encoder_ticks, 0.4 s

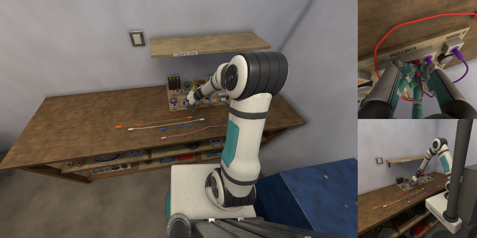R joints -3 25 116 65 16 -89, 652 91 60, 50 27 -82, 69 45 57, 6, tips 0 -11 142, 10 -1 148, 6 9 146, -6 10 145, -10 -2 148. Torso joints 588. Base. Camera 11 184 724, 58 -2 -81, -3 -100 0
2017,2335,3370,2787,2229,1030,6,0,-11,142,10,-1,148,6,9,146,-6,10,145,-10,-2,148,588,0,0,2048

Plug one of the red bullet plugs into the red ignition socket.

2017,2345,3365,2795,2229,1022,24,0,9,128,-30,9,110,-15,-21,113,14,-19,115,30,10,110,587,0,0,2048
